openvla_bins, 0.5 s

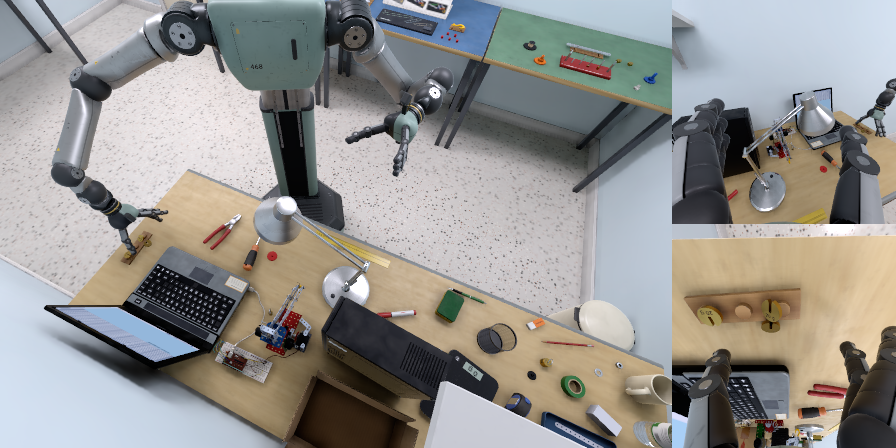R -700 38 1120, 24 59 78, 36 -79 49, 126, tips 0 -74 146, 23 102 129, 0 73 147, -23 102 129. L 95 -182 763, -67 67 -31, -73 -53 42, 126, tips 0 76 145, 23 -74 147, 0 -74 147, -23 -74 147. Base. Camera 1073, 3 -48 -88

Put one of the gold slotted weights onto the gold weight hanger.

122 140 135 147 100 147 204 128 141 128 128 128 128 128 114 128 128 128 128 128 128 128 128 128 128 255 128 128 128 128 128 128 128 128 128 128 128 128 128 128 128
